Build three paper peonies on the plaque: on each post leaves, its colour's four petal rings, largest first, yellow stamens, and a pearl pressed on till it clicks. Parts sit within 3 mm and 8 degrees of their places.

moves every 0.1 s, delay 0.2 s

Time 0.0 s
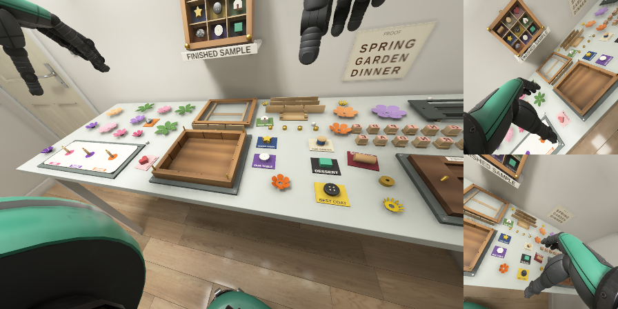C543 R517509305500600500549500587096t515488623i521606624m504606625r487607622l472604602e574480235 L416512332499600500451500413096t515512623i521394624m504394625r487393622l472396602e375532274 E531530

hold
B503501506
B510503520
R500500501 B519507538
B526510553
L499502504 B530511561
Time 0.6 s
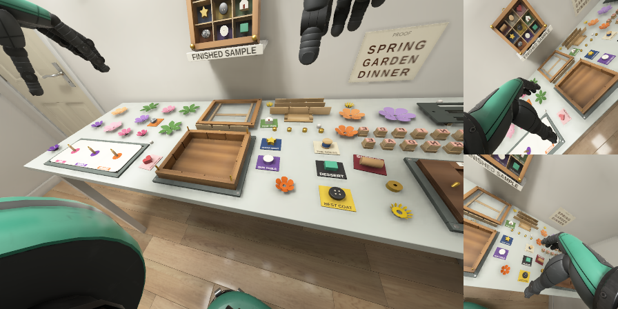C543 R517508305500600501549499587096t515488623i521606624m504606625r487607622l472604602e574481236 L417512332499600500451500413096t515512623i521394624m504394625r487393622l472396602e375532275 E531530

B530511561
B526510554
B519508540
B510504522
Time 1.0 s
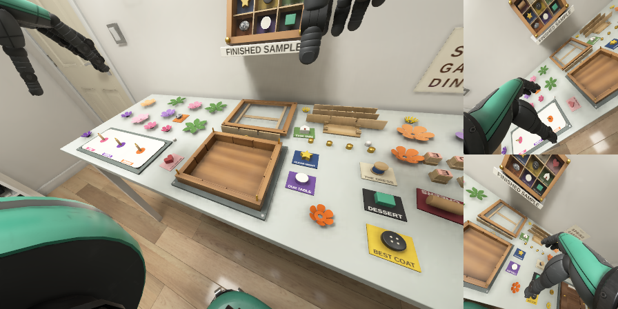C544 R517509305500600500549500587096t515488623i521606624m504606625r487607622l472604602e574480234 L416513332499600500451499413096t515512623i521394624m504394625r487393622l472396602e375532273 E531530

hold
hold
hold
hold
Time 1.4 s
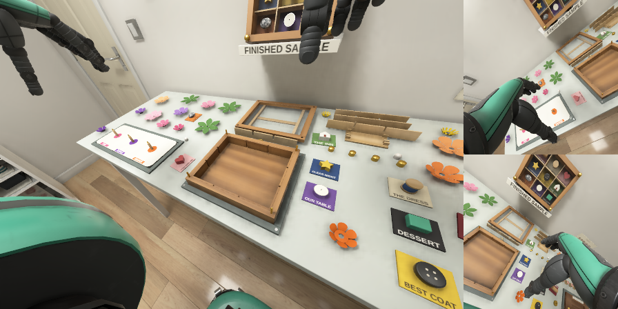C543 R517508305500600500549500587096t515488623i521606624m504606625r487607622l472604602e574480235 L416512332499600500451500413096t515512623i521394624m504394625r487393622l472396602e375532274 E531530

hold
hold
hold
hold
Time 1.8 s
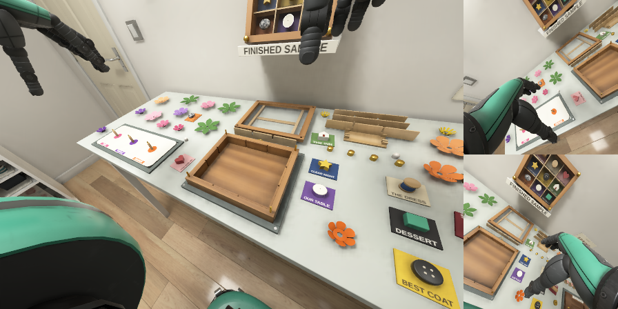C543 R517509305500600500549500587096t515488623i521606624m504606625r487607622l472604602e574480234 L416513332499600500451499413096t515512623i521394624m504394625r487393622l472396602e375532273 E531530

Lm500502500
Li498500500m500519499r500511501l500502501
Li496500500m500544485r500542494l502524507
Li495500500m502555462r502564467l506554496
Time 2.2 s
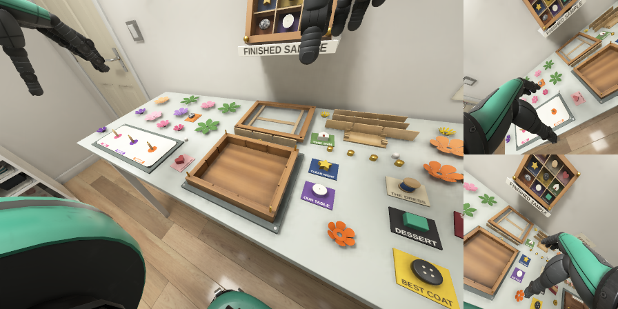C543 R517508305500600500549500587096t515488623i521606624m504606625r487607622l472604602e574480235 L416512332499600500451500413096t515512623i521394624m504399625r487395622l472396603e375532274 E531530

Lm502542456r503551448l507561468
Li498500500m502518468r502524456l504538454
Lr501504479l502512463
Lm500501494l500500483
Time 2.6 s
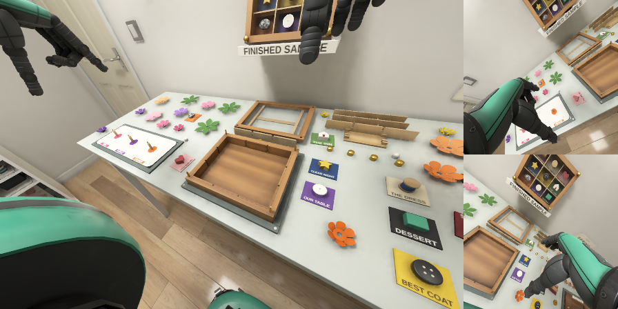C543 R517508305500600500549500587096t515488623i521606624m504606625r487607622l472604602e574480235 L416512332499600500451500413071t515512623i516396624m506456582r490460575l478462577e375532274 E531530

Lm500500496r500499495l501500494
hold
L500500500r500500498
L500501501r500500499
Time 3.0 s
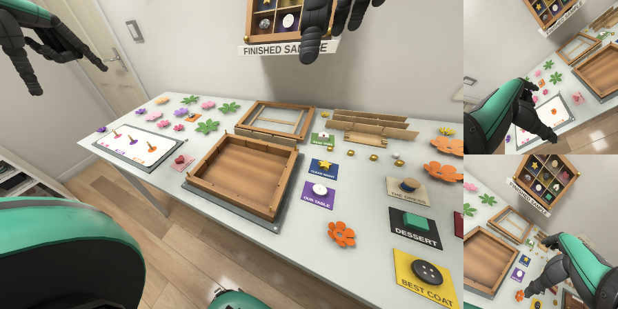C543 R517508305500600500549500587096t515488623i521606624m504606625r487607622l472604602e574480235 L416512332499600500451500413072t515512623i516395624m506456575r490460567l479461560e375532274 E531530

L500502503500500499500
L501503504499500498500e500504501
L501504504499500498500e501504503
L501505505499500498500e501504503
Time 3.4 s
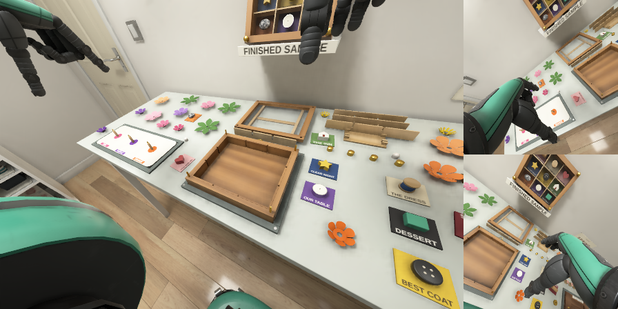C543 R517508305500600500549500587096t515488623i521606624m504606625r487607622l472604602e574480235 L417513333501600499451500413072t515512623i516395624m506456575r490460567l479461559e375533274 E531530

L502506507499501497500e501507504
L503506508499501497500e501506503
L503507508499500497500e501505504
L504508509499500497500e501506504
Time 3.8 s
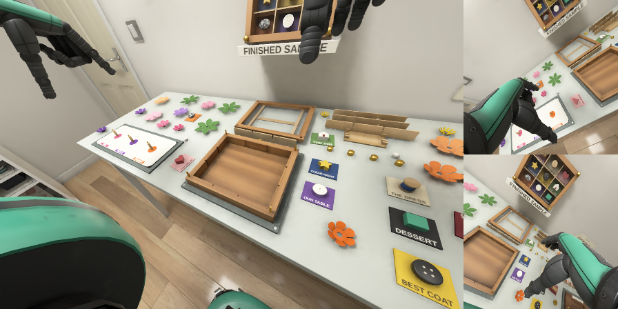C543 R517508305500600500549500587096t515488623i521606624m504606625r487607622l472604602e574480235 L418516336505600498450500414072t515512623i516394624m506456575r490460566l479461559e376535275 E531530

L505509510499501496500e502507506
Re500502501 L505510511498501496500e503508506
L506510512498501496500e504508506
Re500499500 L508510513499501496500e503507507
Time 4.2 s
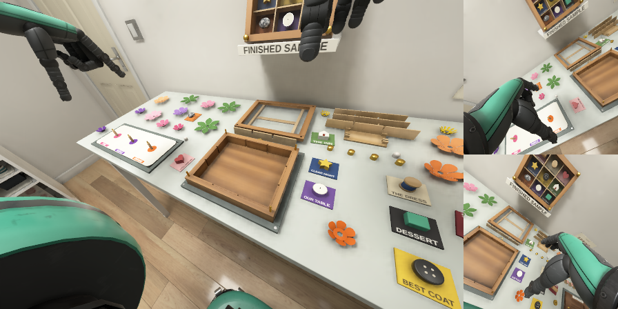C544 R517508304500600500549500587096t515488623i521606624m504606625r487607622l472604602e574480235 L419519340510599495449501414072t515512623i516394624m506456575r490460566l479461559e376537277 E531530

L509512513499502496500e504509506
L511511513499502496500e505508508
L512512514498502496500e505509508
L514512514498502496500e505506509
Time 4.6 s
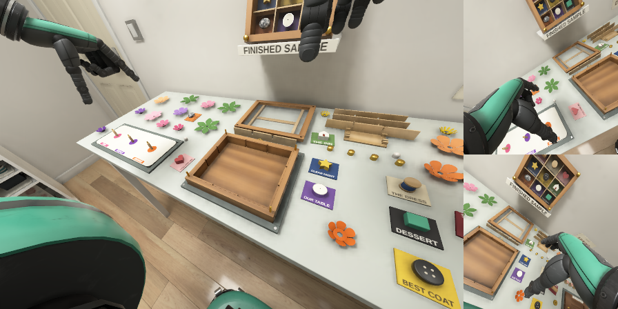C543 R517509305500600500549500587096t515488623i521606624m504606625r487607622l472604602e574481235 L424525346516599493447502415072t515512623i516394624m506456575r490460566l479461559e378541281 E531530

L516512515499502496500e506506510
L517512515499502497500e507507511
L518510514499502497500e507505511
L519511514499503498500e507504511
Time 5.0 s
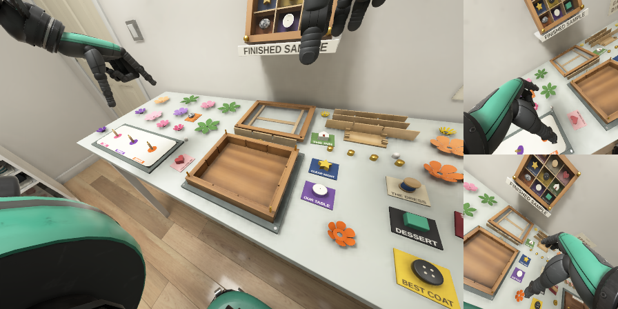C543 R517509305500600500549500587096t515488623i521606624m504606625r487607622l472604602e574481235 L430530351520597490445503417072t515512623i516394624m506456575r490460566l479461559e380543284 E531530

L520511514499503498500e507503511
L521511514500503498500e508503512
L521510513500502499500e508501512
L522509513500502499500e507500510
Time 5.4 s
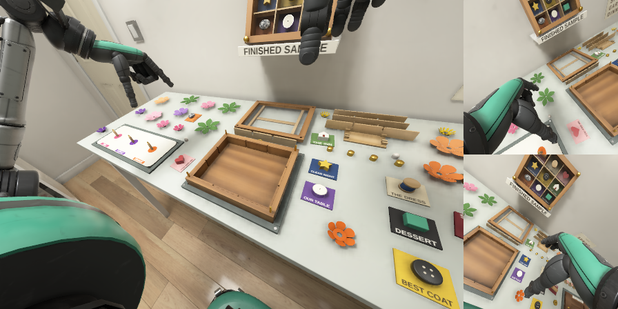C543 R517508305500600500549500587096t515488623i521606624m504606625r487607622l472604602e574481235 L439535358523596487441503420072t515512623i516394624m506456575r490460566l479461559e384544290 E531530

L522509512500502499500e508500511
L521509512500502500500e509500512
L520509512501502501500e508499511
L519508512501502501500e507498509
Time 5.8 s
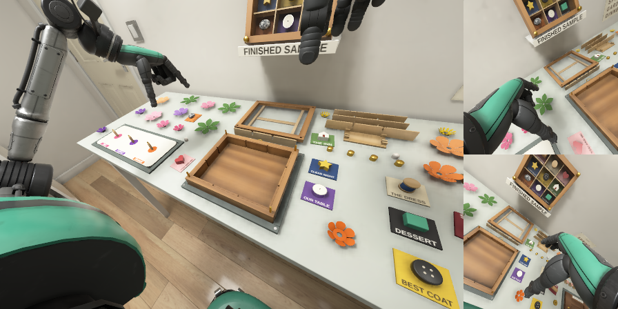C543 R517508305500600500549500587096t515488623i521606624m504606625r487607622l472604602e574481235 L448539364523596486438503422072t515512623i516394624m506456575r490460566l479461559e387544295 E531530

L518508511501501501500e507496509
L517507510501501502500e507495509
L516507510502501502500e506494508
L514507511502501502500e505492507
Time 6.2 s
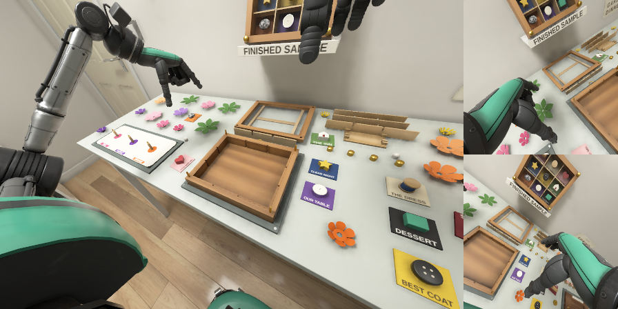C543 R517508305500600500549500587096t515488623i521606624m504606625r487607622l472604602e574481235 L456543368520597487436502423072t515512623i516394624m506456575r490460566l479461559e390542299 E531530

L512506511502500502500e504493505
L509506510502499503500e504492505
L508506509502499503500e503491504
L506506509502499503500e502491503
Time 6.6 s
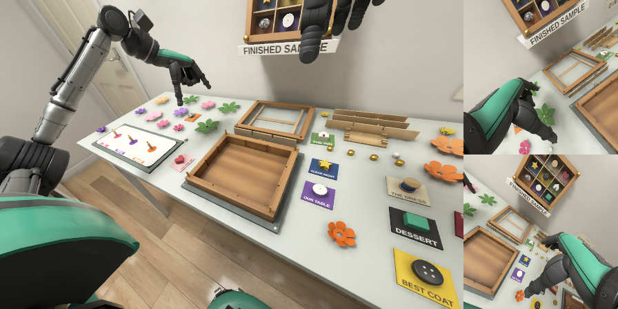C543 R517508305500600500549500587096t515488623i521606624m504606625r487607622l472604602e574481235 L461546373516598489435502424072t515512623i516394624m506456575r490460566l479461559e392539302 E531530

L504506510502499503500e502490503
L502505509502499503500e501490502
L500505509503499503500e501493501
L499505509503498503500e501494501
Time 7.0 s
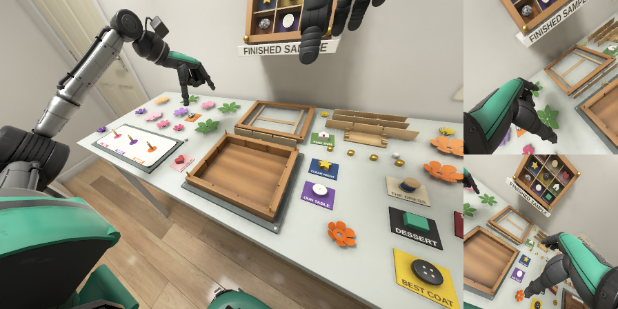C543 R517508305500600500549500587096t515488623i521606624m504606625r487607622l472604602e574480235 L463548377511599492436501423072t515512623i516394624m506456575r490460566l479461559e393534303 E531530

L498505508502498503500e500493500
L497505507502498503500e500492501
L496504508502498503500e500494500
L496503507502498503500e500496500
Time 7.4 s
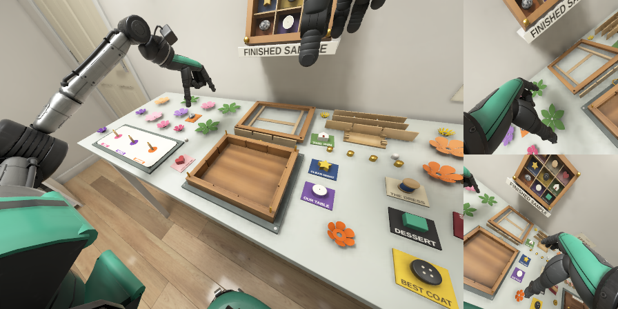C543 R517509305500600500549500587096t515488623i521606624m504606625r487607622l472604602e574481235 L462551381507600495438500421072t515512623i516394624m506456575r490460566l479461559e394532304 E531530

L496503506502499502500e499493500
L495503506501499502500e499494499
L495502506501498502500e500496500
L496502505501498502500e499497499
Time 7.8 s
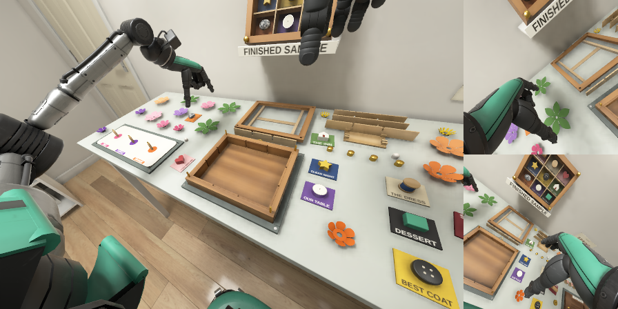C543 R517508305500600500549500587096t515488623i521606624m504606625r487607622l472604602e574481235 L460552384503600498440500420072t515512623i516394624m506456575r490460566l479461559e394529303 E531530

L496502503e499497499
L496501503501499501500e499498499
L497501503501499501500e499498499
L497501502501499501500
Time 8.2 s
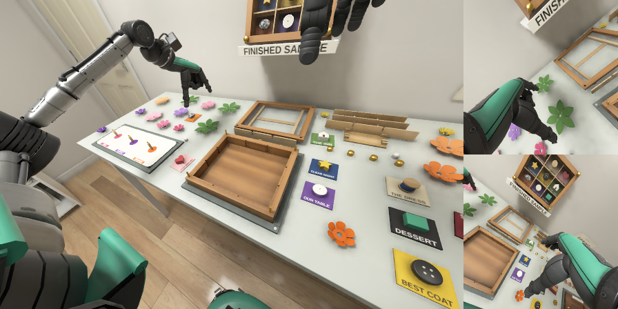C543 R517509305500600500549500587096t515488623i521606624m504606625r487607622l472604602e574481235 L458553386501600499441500419072t515512623i516394624m506456575r490460566l479461559e394528303 E531530

L498501501
hold
hold
L500499500
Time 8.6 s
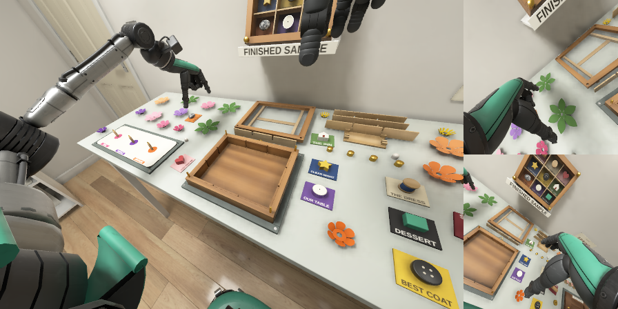C543 R517509305500600500549500587096t515488623i521606624m504606625r487607622l472604602e574481235 L457554387500600500442500418072t515512623i516394624m506456575r490460566l479461559e393528303 E531530

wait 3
L500512500t500497501i500502501
L500525500t500492501i500508501
L500538500t500489501i500511501
L500543499501500501500t500494500i500510500
L500537499t500495500
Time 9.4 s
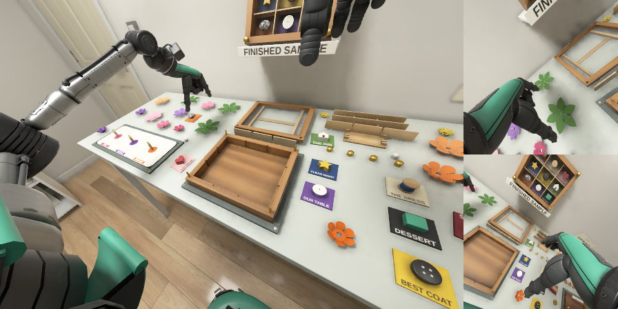C543 R517509305500600500549500587096t515488623i521606624m504606625r487607622l472604602e574481235 L457560387500600500442500418063t515507624i516401626m506456575r490460566l479461559e392530302 E531530

L500525499t500496500
L499514500t500491501i500506501m500500499r500500499
L500506500t500498500i499500500
L500502500
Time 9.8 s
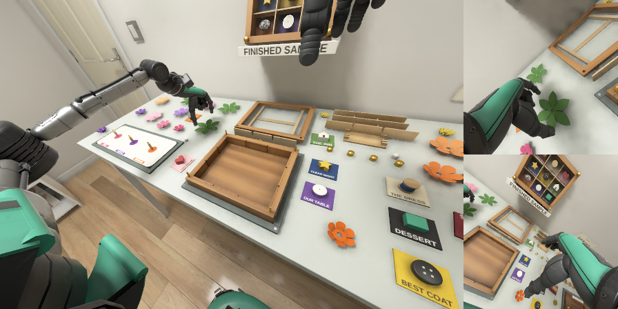C543 R517509305500600500549500587096t515488623i521606624m504606625r487607622l472604602e574481235 L457575387499600500442500419052t515499624i516408625m506456575r490460566l479461559e391532301 E531530

hold
Li500499500m500500501
hold
hold
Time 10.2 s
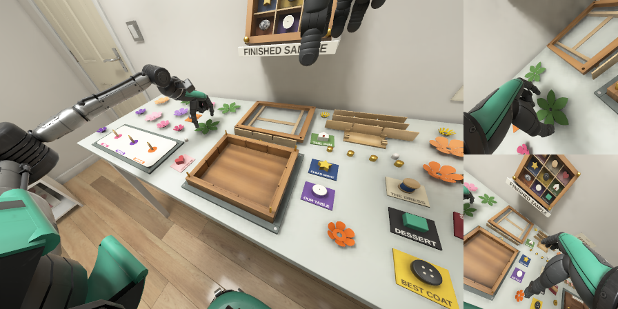C543 R517509305500600500549500587096t515488623i521606624m504606625r487607622l472604602e574481235 L457576387499600501442500419051t515498624i515408625m506456575r490460566l479461559e391532301 E531530

hold
L501509500499500500500
L502519499498501501500
L501521499498501501500
L500516500499500500500
L500509500
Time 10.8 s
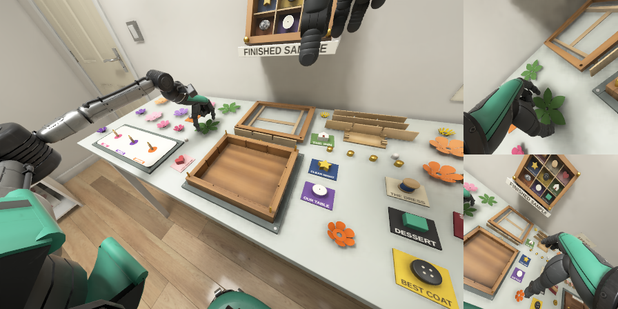C543 R517509305500600500549500587096t515488623i521606624m504606625r487607622l472604602e574481235 L458582387498600498441498419051t515498624i515408625m506456575r490460566l479461559e392533301 E531530

hold
hold
hold
Lt500497500i501503500
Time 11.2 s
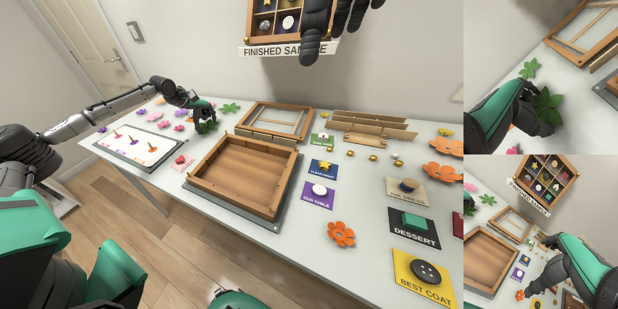C543 R517509305500600500549500587096t515488623i521606624m504606625r487607622l472604602e574481235 L458583387499600499441499419051t515498624i515408625m506456575r490460566l479461559e392533302 E531530

Lt500491500i501509500
Lt499488500i500513500
L499503500t499499500i500503500
Lt500496500i501506500m500500498r500500499l500499499
Li501506500m500500497r500500497l500499498
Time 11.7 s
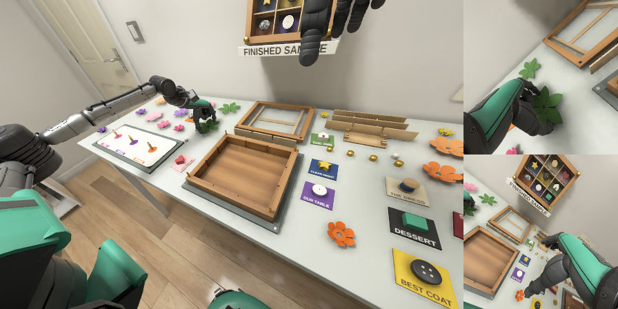C543 R518509305500600500549500587096t515488623i521606624m504606625r487607622l472604602e574481235 L458583387499600499442499419042t515492624i515412625m506456575r490460566l479461559e391533301 E531530

Lm500500497l500500498
Lt500496500m500500497r500500497l500500498
L499502499m500500497r500499498l500499498
L497493498i500507501r500499498
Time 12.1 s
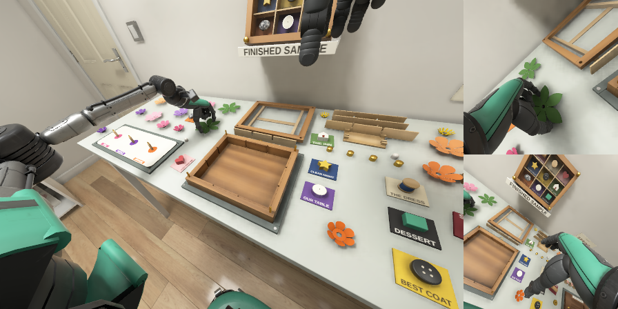C543 R517509305500600500549500587096t515488623i521606624m504606625r487607622l472604602e574481235 L458583387499600499441499419040t515490624i515414625m506456571r490460563l479461557e392533302 E531530

L493483498499499501500
L479475498500495500500
L464475497500492500500
L453480496500490500500
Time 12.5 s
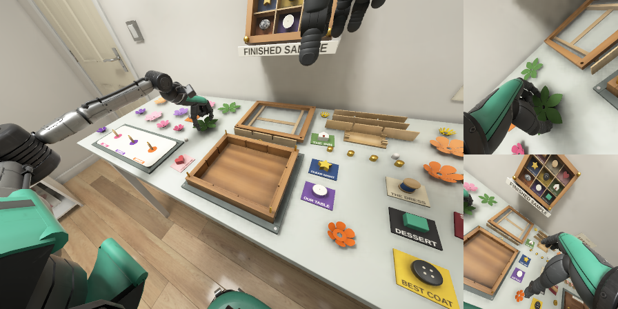C543 R517509305500600500549500587096t515488623i521606624m504606625r487607622l472604602e574481235 L454577386499600498444498417038t515489624i515417626m506456569r490459561l478460556e390532299 E531530

L449485496500489500500
L447490496500488500500
L447492497500488500500e485503477
L447494497501489500500e487505479
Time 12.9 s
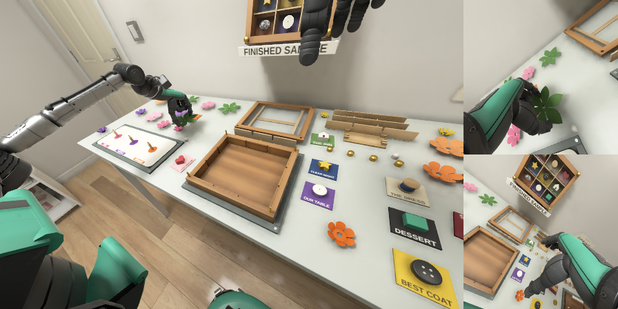C543 R517509305500600500549500587096t515488623i521606624m504606625r487607622l472604602e574481235 L433571385499600499458499409038t515489624i515417626m506456569r490459561l478460556e383532290 E531530

L447494496500489500500e488505480
L446493496500488500500e491503482
L446494496500488500500
L446496496500488501500
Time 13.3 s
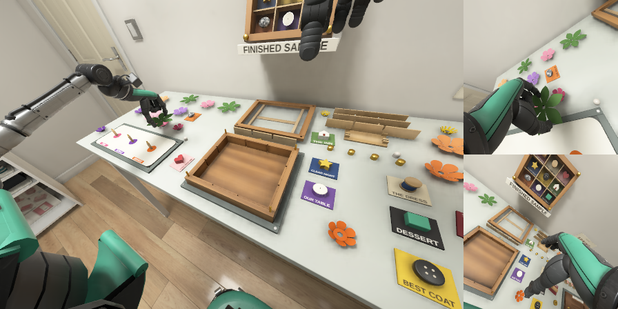C543 R517508305500600500549500587096t515488623i521606624m504606625r487607622l472604602e574480235 L410567383500600500474500403038t515489624i515417626m506456569r490459561l478460556e378533281 E531530

L447495497501488501500
L448496497501489500500
L451497497500489500500
L461498497500491500500
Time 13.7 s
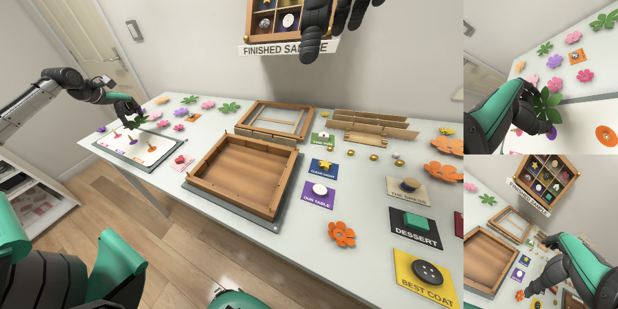C543 R517508305500600500549500587096t515488623i521606624m504606625r487607622l472604602e574481235 L387566382500600500491500400038t515489624i515417626m506456569r490459561l478460556e375533275 E531530

L474500498500494501500
L486500499
L493499500501499500500
L498499500501499500500
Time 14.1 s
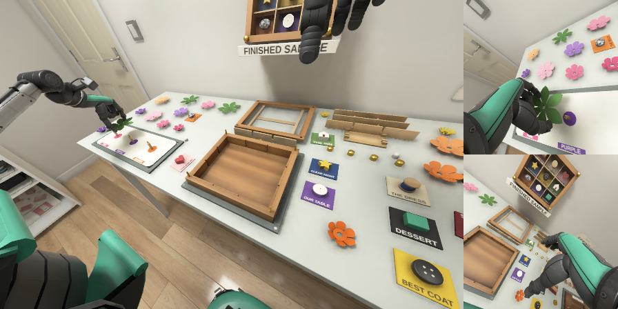C543 R517508305500600500549500587096t515488623i521606624m504606625r487607622l472604602e574481235 L374565381500600500501500400038t515489624i515417626m506456569r490459561l478460556e375533274 E531530

hold
hold
L500500500
hold
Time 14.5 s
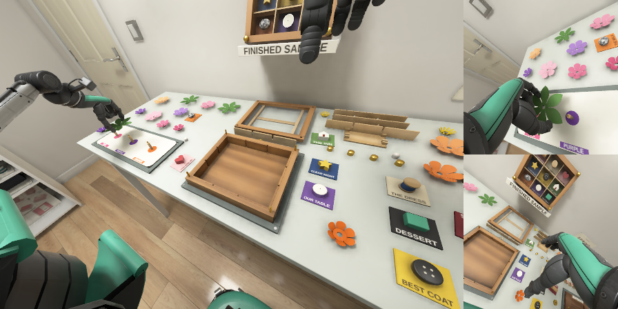C543 R517508305500600500549500587096t515488623i521606624m504606625r487607622l472604602e574481235 L374565381500600501502501400038t515489624i515417626m506456569r490459561l478460556e375533273 E531530

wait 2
L510502490500501499500e497505492
L519505482500502499500
L520507481500502499500
L517508484499502499500
L511508490
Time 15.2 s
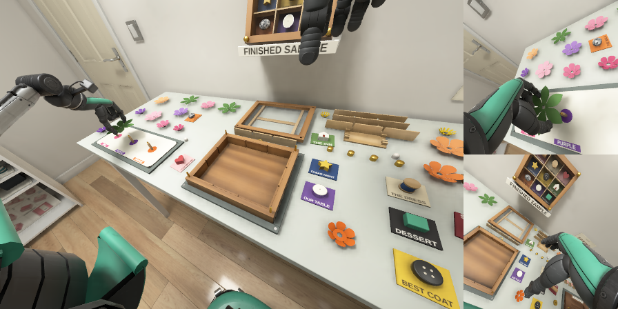C543 R517509305500600500549500587096t515488623i521606624m504606625r487607622l472604602e574481235 L379567376500600501500501400038t515489624i515417626m506456569r490459561l478460556e373535268 E531530

L506509495
L502510498
L500511499
L500512500
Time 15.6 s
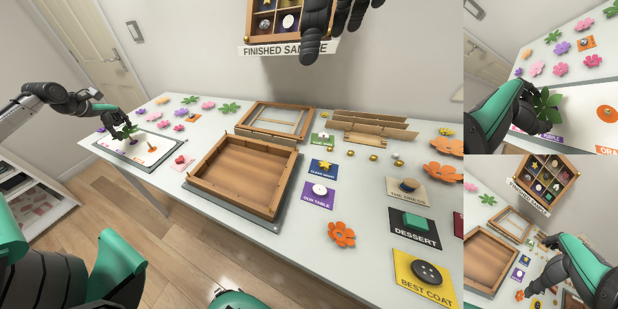C543 R517509305500600500549500587096t515488623i521606624m504606625r487607622l472604602e574481235 L383571373501600500499500400038t515489624i515417626m506456569r490459561l478460556e373535265 E531530

L500515500
L500516500
L500515500
L500509500
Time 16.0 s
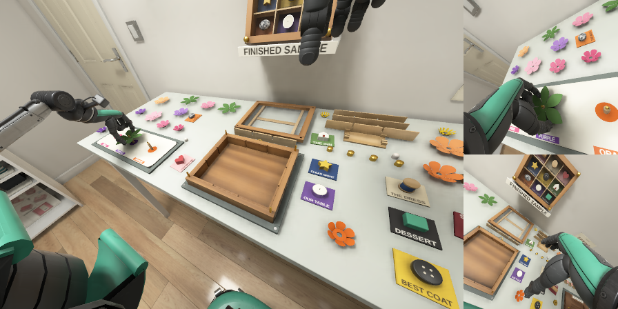C543 R517509305500600500549500587096t515488623i521606624m504606625r487607622l472604602e574481235 L383577373501600500499500400038t515489624i515417626m506456569r490459561l478460556e373535264 E531530

hold
hold
hold
Ri499500500m500493500r500499500
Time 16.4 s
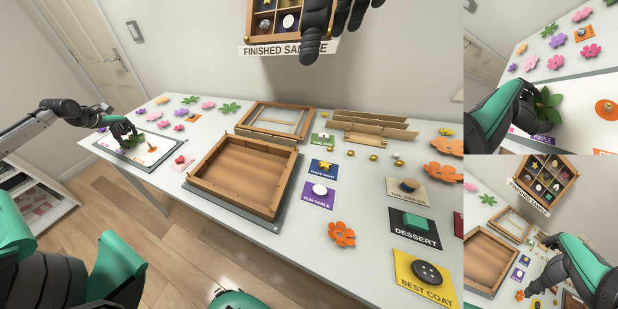C543 R517509305500600500549500587096t515488623i521606624m504606625r487607622l472604602e574481235 L383580373501600500499500400038t515489624i515417626m506456569r490459561l478460556e373535264 E531530

Ri497500500m500467494r500480501l501492504
Ri495500500m501444473r501448487l503463506
Ri495500500m502449457r502437457l507439486
Rm501472460r502458447l506446460
Rm501492478r502486460l505473455
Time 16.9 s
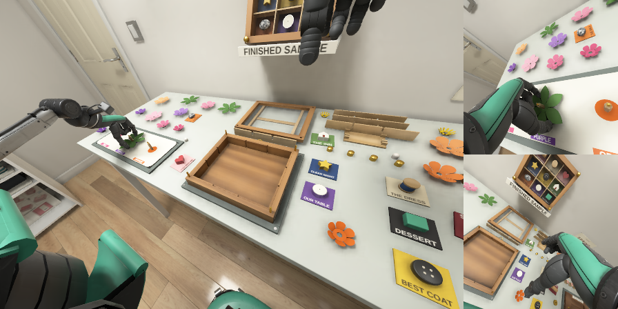C543 R517509305500600500549500587079t515488623i517605624m505560610r488568617l473580609e574481235 L383580373501600500498500400038t515489624i515417626m506456569r490459561l478460556e373535264 E531530

Rm501498492r501499487l501496473
Rm501499495r500500498l500500491
Rm500500496r500500498
Rm500500497l500500498
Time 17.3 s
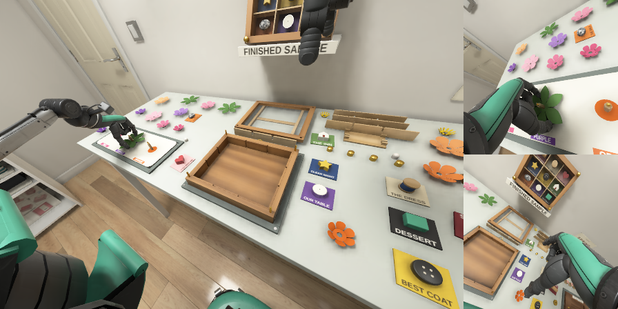C543 R517509305500600500549500587072t515488623i515605624m506544578r490540569l479539564e574481235 L383580373501600500498500400037t515489624i515417626m506456569r490459561l478460556e373535264 E531530

hold
Rr500500498l500500498
Rr500500499l500500498
hold
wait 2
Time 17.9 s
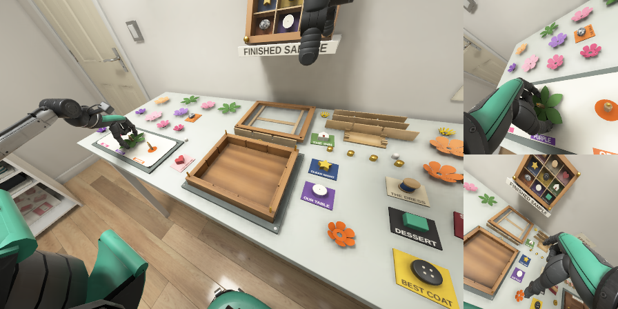C543 R517509305500600500549500587072t515488623i515605624m506543574r490540566l478539560e574481235 L383580373501600500498500400037t515489624i515417626m506456569r490459561l478460556e373535264 E531530

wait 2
R512504500t500503501i500492502 Lt500497500m500500499
R525509501500501500500t500508502i500490502 L500498500t500500501i501500500m500500501r500500501l501501501
R538515502500502500500t500511501i500491501 L500490500t500506500i500493500m500500503r500500502l501501502
R545518503500503500500t500505501i500497500 L500479500t500510500i500489500m500500505r500499503l500502503e501503503
R549520502500503500500t500510502i500487501m500500499r500500499l500501499e530516483 L497466502t500510499i500489499m500500504r500500502
